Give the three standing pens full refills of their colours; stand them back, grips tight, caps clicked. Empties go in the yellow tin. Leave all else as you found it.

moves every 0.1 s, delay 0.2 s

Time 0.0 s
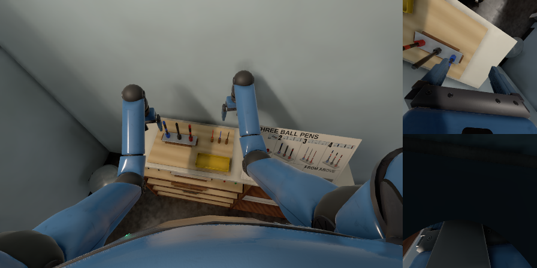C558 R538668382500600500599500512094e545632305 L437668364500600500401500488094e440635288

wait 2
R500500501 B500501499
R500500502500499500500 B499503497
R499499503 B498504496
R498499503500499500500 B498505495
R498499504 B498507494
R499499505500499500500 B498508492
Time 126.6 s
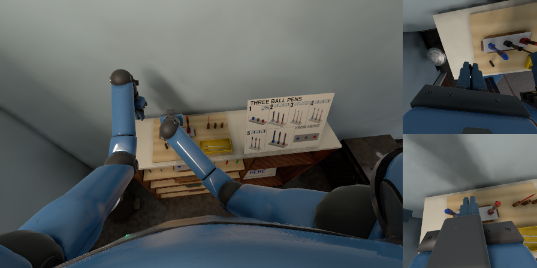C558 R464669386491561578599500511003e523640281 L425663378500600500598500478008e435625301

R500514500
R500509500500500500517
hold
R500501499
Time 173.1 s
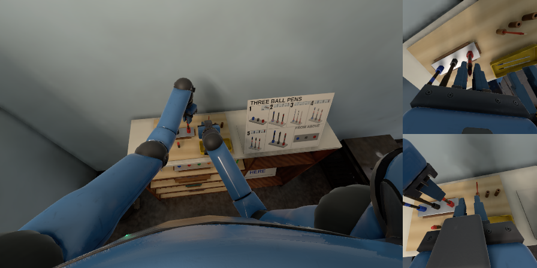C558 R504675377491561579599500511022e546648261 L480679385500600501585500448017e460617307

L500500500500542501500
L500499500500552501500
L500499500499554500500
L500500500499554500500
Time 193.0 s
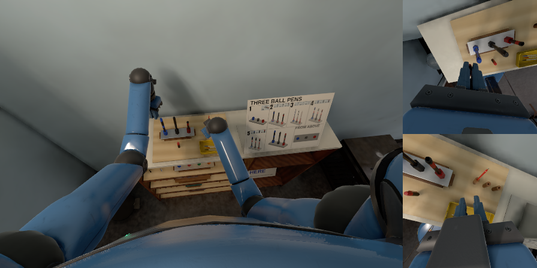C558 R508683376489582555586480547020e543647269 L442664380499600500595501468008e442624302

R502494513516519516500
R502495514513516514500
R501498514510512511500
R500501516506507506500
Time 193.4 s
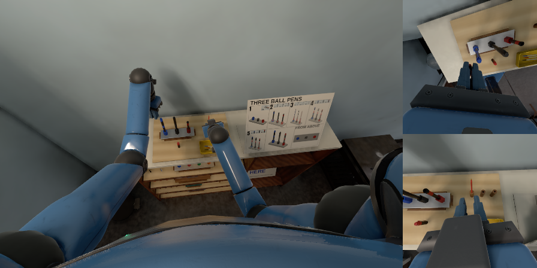C558 R509681382490566575598496517020e545648264 L442664380499600501595501468008e442624302

R499504515
R499503509
R500501503
hold
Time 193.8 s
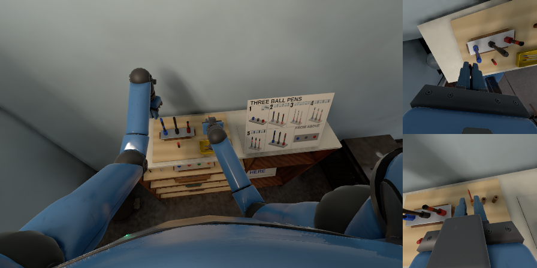C558 R509682387491561579599500511020e544647267 L442664380499600500595501468008e442624302

L500499499
hold
hold
R499500506
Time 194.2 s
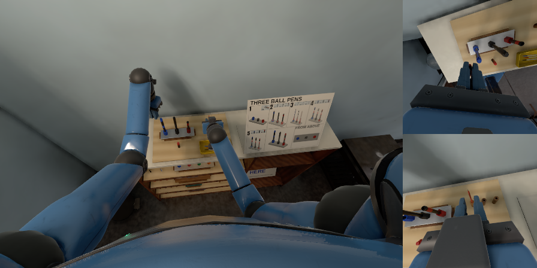C558 R509682388491561579599500511020e544647267 L442663380499600501595501468008e442624302

R499500512499500500500
R499499513
R498499512
R498500511
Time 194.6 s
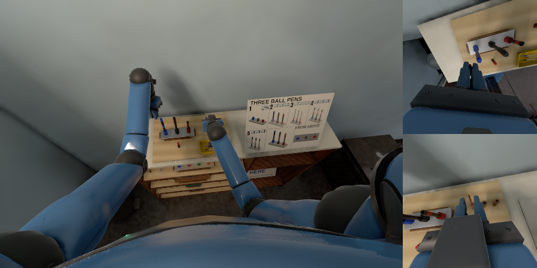C558 R508682391491562578599500511020e543646271 L442664380499600500595501468008e442624302

R499499509
R500499505
hold
hold
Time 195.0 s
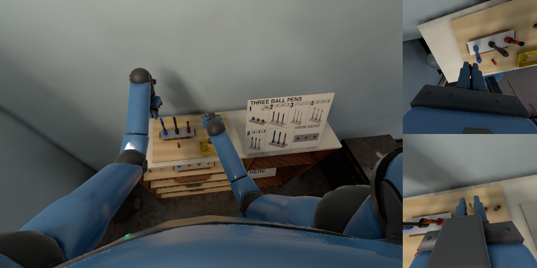C558 R508682395491562578599500511020e541646275 L442664380499600500595501468008e442624302

R500500500500500500480
hold
hold
R500499499
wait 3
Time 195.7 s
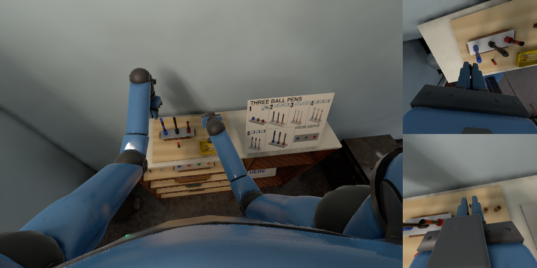C558 R508682395491562578599500511004e541646275 L442664380499600500595501468008e442624302

hold
R500487500
R500474500
R500467499
R500464497
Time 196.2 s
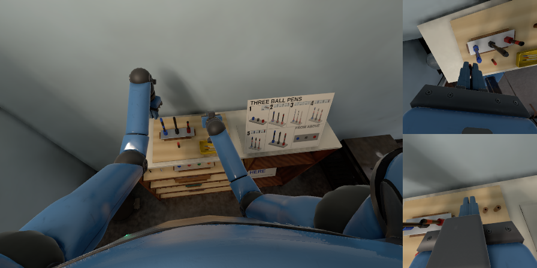C558 R508678395491562578599500511003e541645275 L442664380499600500595501468008e442624302

R501467485
R501472473
R491477466
R477480466
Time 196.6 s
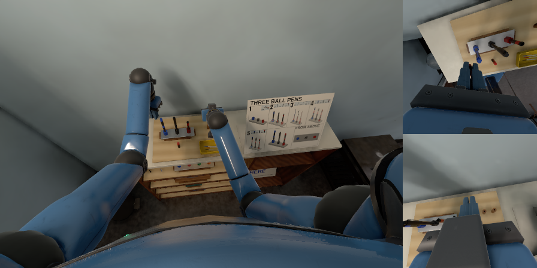C558 R508663391491562578599500511003e542646271 L442664380499600500595501468008e442624302

R462483475
R453486487
R453488495
R459490499
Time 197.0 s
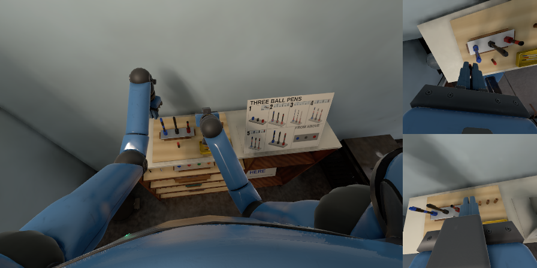C558 R496655379491562578599500511003e539646270 L441663380499600501595501468008e442624303

R472494509
R484498518
R493501520
R498501517
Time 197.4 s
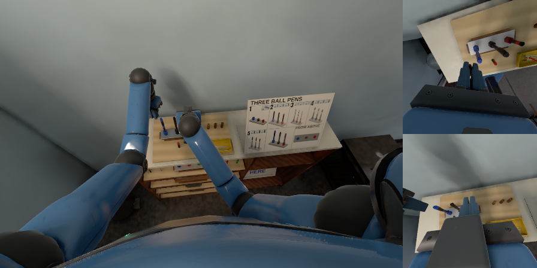C558 R481651381492562578599500511003e531643277 L442664380499600500595501468008e442624302

R499500510
hold
hold
hold
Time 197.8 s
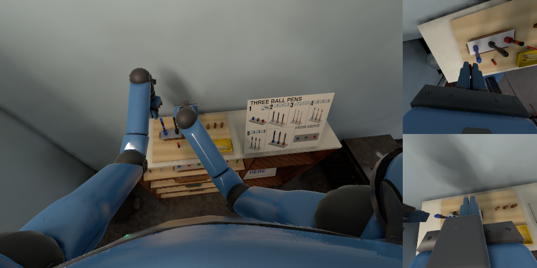C558 R479652387491562578599500511003e529642280 L442664380499600500595501468008e442624302

hold
R501500500
R501501500
R501502500
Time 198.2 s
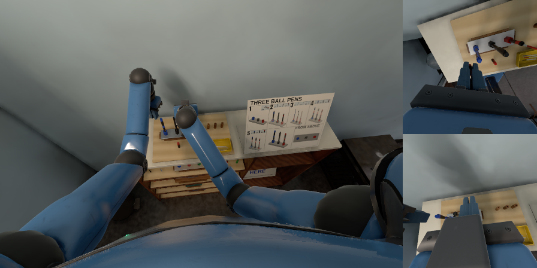C558 R480652387491562578599500511003e530642281 L442663380499600501595501468008e442624302

R501503500
R500504500
R500505500
R500505500
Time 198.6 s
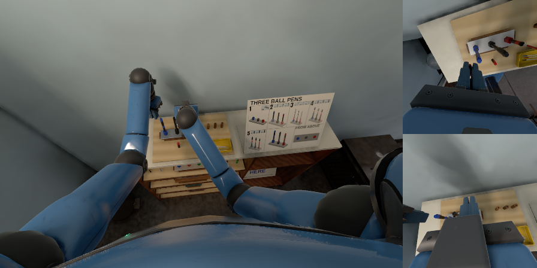C558 R480653387491562578599500511003e530642280 L442664380499600500595501468008e442624302

R500505500
R500505500
R500505499
R500505499
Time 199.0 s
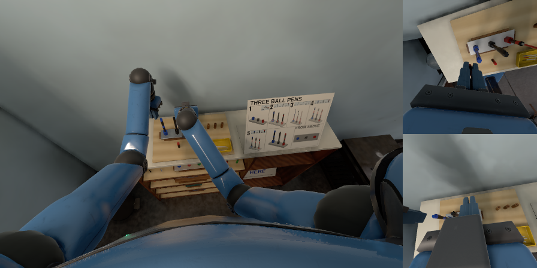C558 R480655387491562578599500511003e530642280 L442664380499600500595501468008e442624302

hold
R500501500
hold
hold
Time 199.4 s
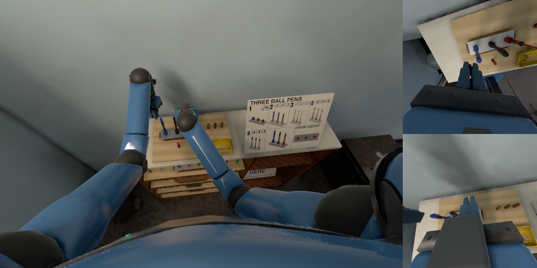C558 R480657387491562578599500511003e530643279 L442664380499600500595501468008e442624302

R500511500
R500523500
R501530499
R500531499
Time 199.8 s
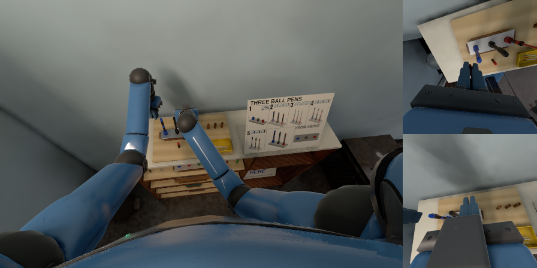C558 R480662387491562578599500511003e531643279 L442664380499600500595501468008e442624302

R500527500
R500521500
R500514499
R500509499500500500517
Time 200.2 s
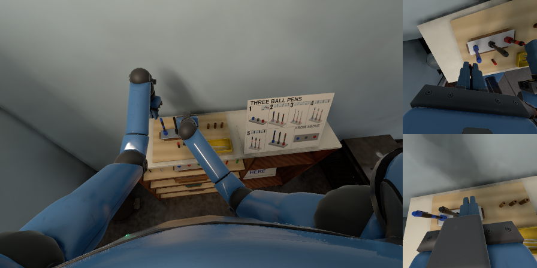C558 R480674387491562578599500511003e532644277 L442664380499600500595501468008e442624302

hold
hold
hold
R500500500
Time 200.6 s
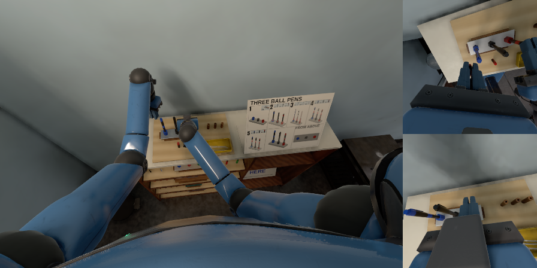C558 R480676387491562578599500511018e532644277 L442664380499600500595501468008e442624302

hold
hold
hold
hold
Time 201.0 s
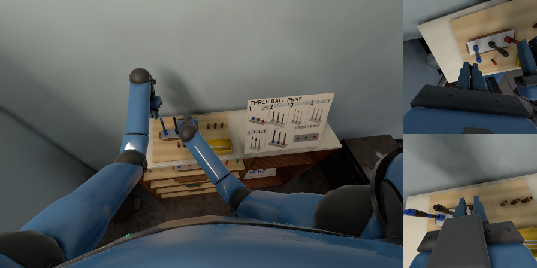C558 R480677387491562578599500511020e532644277 L442664380499600500595501468008e442624302

R500509500503500500504
R501519500506500501500 L502500500
R501525500507500501500 L511500501500502500500
R500525500508500501500 L521499502500505500500
R500521500507500501500 L532499504500507500500
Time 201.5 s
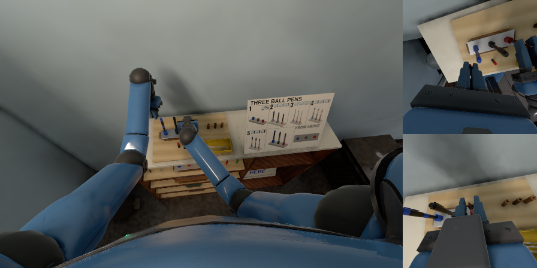C558 R480682387491557581599500511020e533644275 L442664380499600500594501467008e443624302

R500515500505499501476 L540499505500509499500
R500507500 L544499505500510499500
R500502499 L546500505500510500500
L544500505500510500500
